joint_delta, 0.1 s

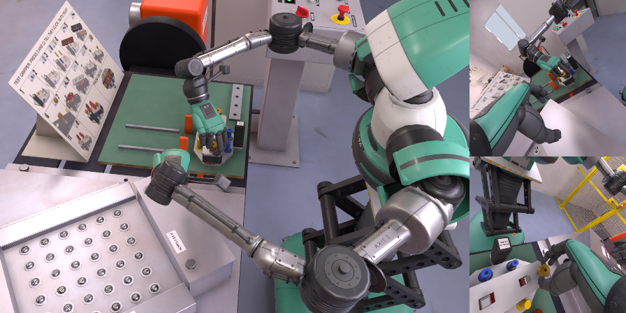R joints 94 37 -85 81 121 -86 -85, 496 -96 91, 1 0 -100, -60 80 -1, 32, tips 15 24 124, 24 70 126, 6 70 126, -10 40 66, -21 39 59. L joints 100 47 -83 81 130 -68 -60, 561 116 178, 1 -21 -98, -4 98 -21, 67, tips 15 -6 125, 24 -88 126, 6 -88 125, -10 -40 66, -21 -39 59. Torso joints 200. Base. Camera 480 752 951, -4 -68 -73, -100 -2 7

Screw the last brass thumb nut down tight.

R512412486405490355298490t500505500i500493500m500494500r500500500l500500500 L499500500500500501500501t500500500i500500500m500500500r500500500l500500499 B500500500
